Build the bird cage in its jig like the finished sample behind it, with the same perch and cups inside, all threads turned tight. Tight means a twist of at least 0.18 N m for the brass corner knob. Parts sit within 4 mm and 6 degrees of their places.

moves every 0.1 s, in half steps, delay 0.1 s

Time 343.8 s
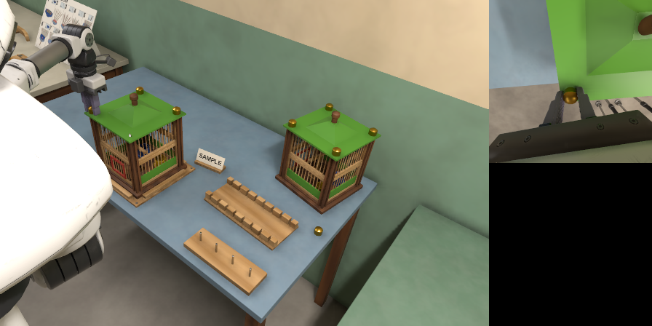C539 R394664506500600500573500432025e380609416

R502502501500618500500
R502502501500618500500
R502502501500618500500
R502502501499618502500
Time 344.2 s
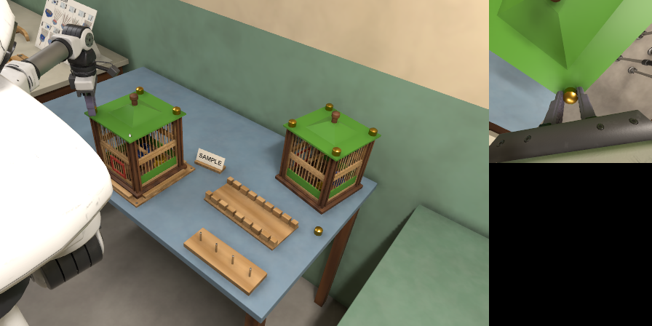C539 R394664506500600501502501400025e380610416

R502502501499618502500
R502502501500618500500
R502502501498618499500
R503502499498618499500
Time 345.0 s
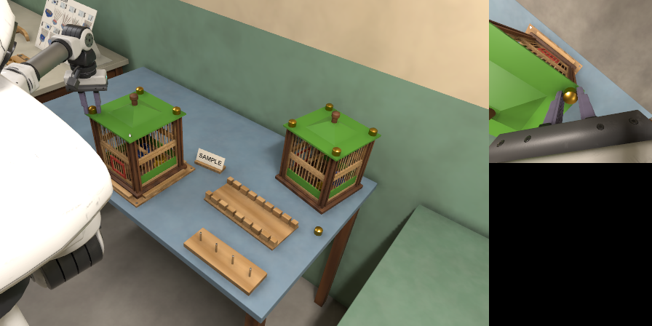C539 R394664506501600501400501490031e379612416

R500502500500492500500
R498502499500448500500
R499502497500408500500
R500502500500386500500
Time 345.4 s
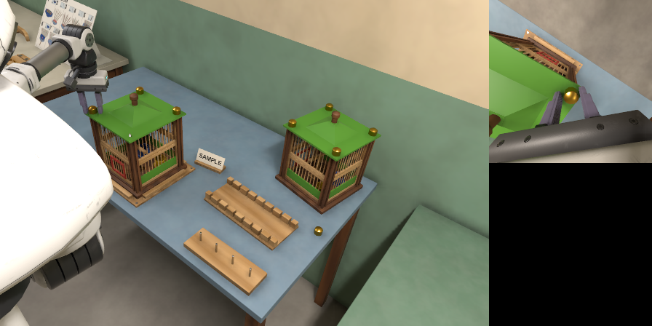C539 R394664506501600501403501476033e380611416

R500502500500382500500
R500502500500382500500
R500502500500382500500
R502502501500382500500
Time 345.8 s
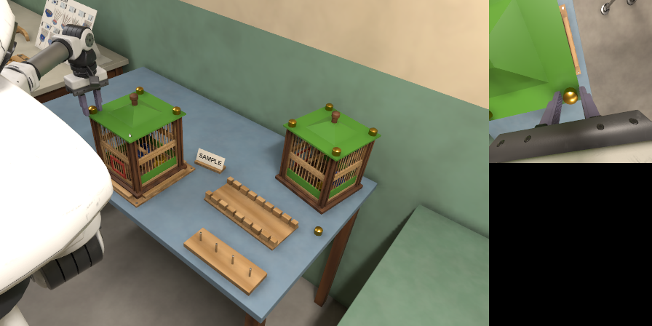C539 R394664506500600500451500413033e380610416

R499502502500382500500
R497502501500382500500
R497502501502382501500
R498502499502382501500
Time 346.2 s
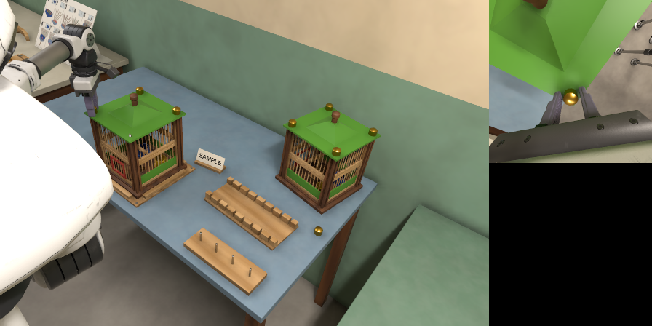C539 R395664506500600500529500404033e380609416

R500502500500382500500e500504500
R502502501500382500500
R501502503500382500500
R501502503502382501500
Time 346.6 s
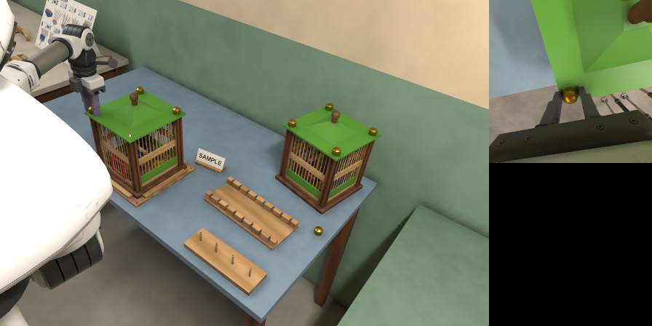C539 R394664505500600499589500455033e380609416

R501502503502382501500
R502502501502382501500
R500502500502382501500
R497502501500382500500
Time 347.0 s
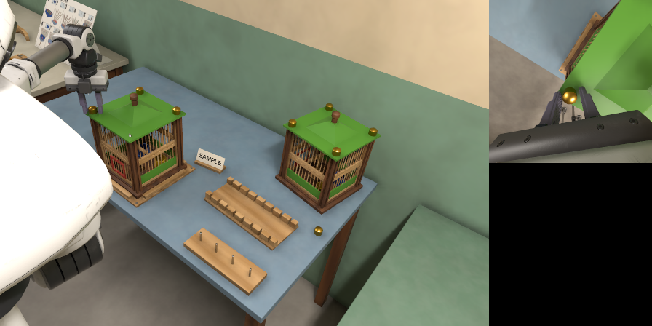C539 R395664506500600500594500533033e380608416

R499502502500382500500
R499502502500382500500
R500502500502382501500
R497502501502382501500
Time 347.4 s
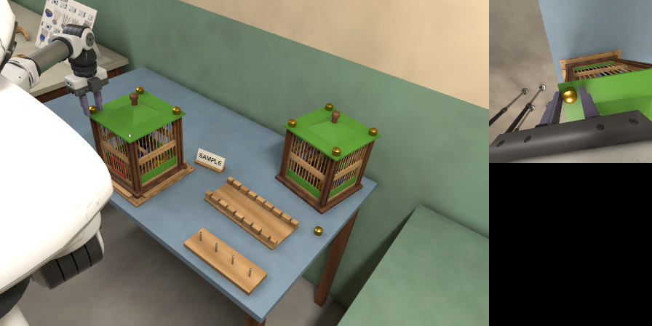C539 R395664506501600500542500591033e381607416

R500502500500382500481
R502502501500382500500
R504502501500390500500
R502502501501426498500
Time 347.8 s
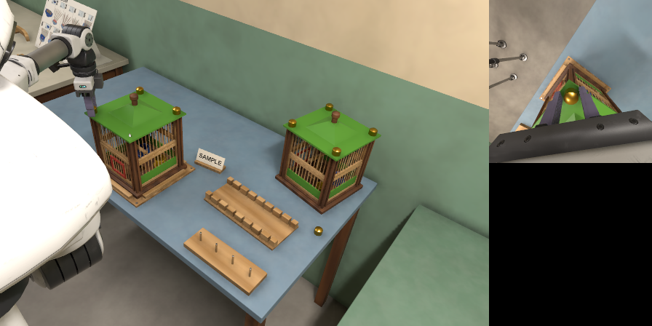C539 R394664506500600500463500593025e381605416

R502502501501468498500
hold
hold
hold
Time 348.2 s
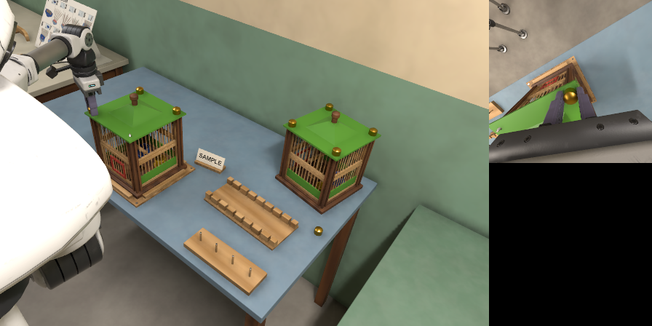C539 R394664506501600500443500582025e381604416

hold
R502502501500546500500
R502502501500592500500
R502502501500618500500
R502502501500620500500
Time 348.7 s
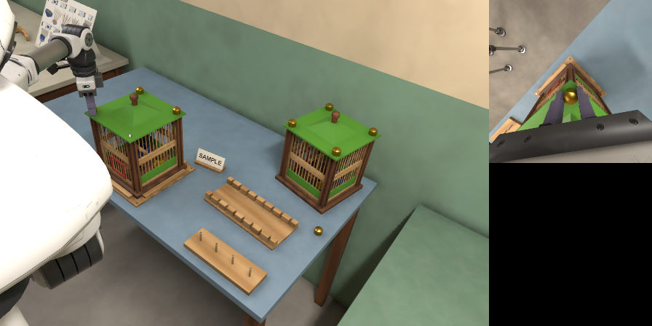C539 R394664506501600500487500599025e381605416

R502502501500620500500
R502502501500620500500
R502502501500620500500
R503502499502620501500
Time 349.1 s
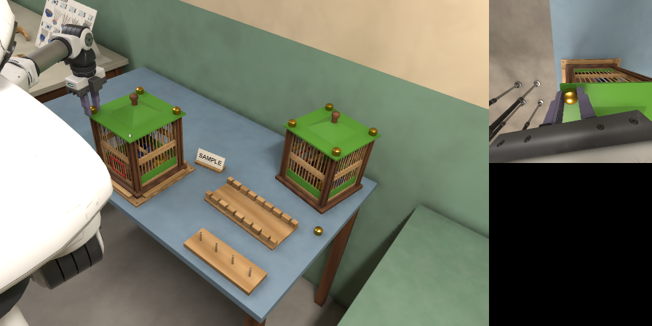C539 R394664506501600500562499578025e380607416

R503502499502620501500
R503502499500620500500
R503502499500620500500
R502502501500618500500
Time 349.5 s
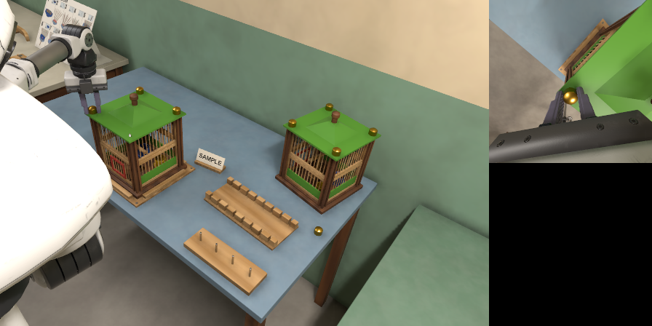C539 R394664506501600501600499509025e380608416

R502502501500598500500
R502502501499578502500
R502502501499566502500
R503502499500564500500
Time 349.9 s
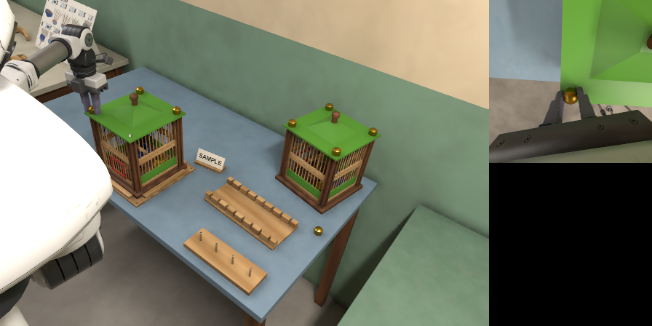C539 R394664506501600501588500453025e380609416

R502502501500562500500
R502502501500562500500
R502502501500562500500
R502502501500562500500
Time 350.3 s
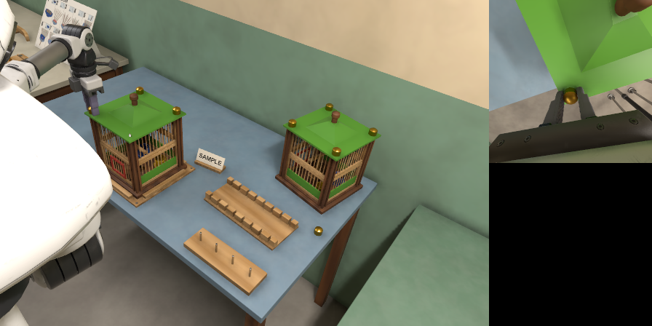C539 R394664506501600500561500421025e380610416

R502502501500562500500
R502502501500558500500
R502502501500538500500
hold
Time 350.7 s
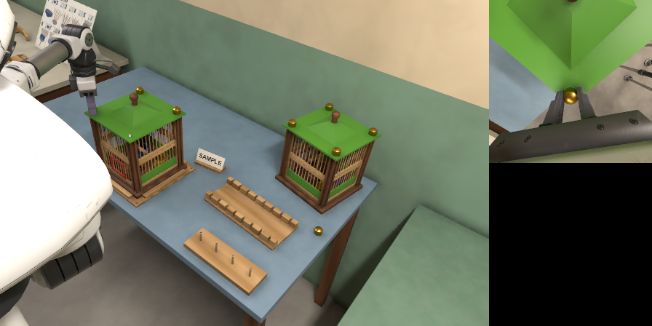C539 R394664506501600500529500404025e380610416

R502502501500504500500
hold
hold
R502502501500524500500
R502502501500548500500
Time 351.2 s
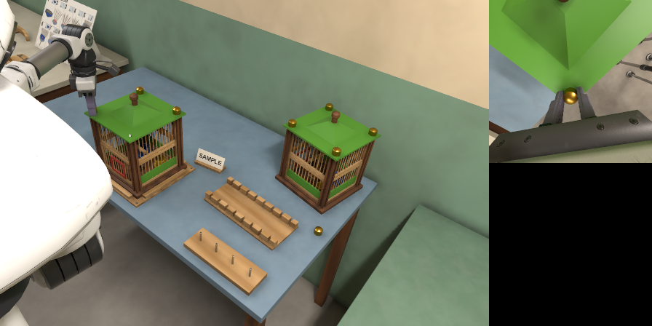C539 R394664506501600500523500403025e380610416

R502502501500562500500
R500502500500562500500
R500502500500562500500
R498502499500562500500
